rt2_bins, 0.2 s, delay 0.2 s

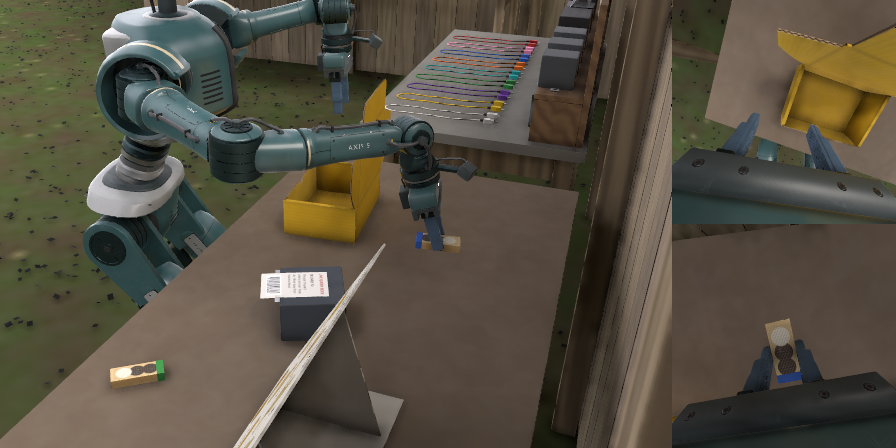R 606 -290 106, 29 5 -96, -3 -100 -6, 32. L 378 110 218, 8 -1 -100, -6 -100 1, 66. Base. Camera 562 -1459 747, -11 88 -47, 99 13 1

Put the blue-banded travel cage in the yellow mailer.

0 92 131 138 131 135 122 188 128 128 128 128 128 128 102 128 128 128
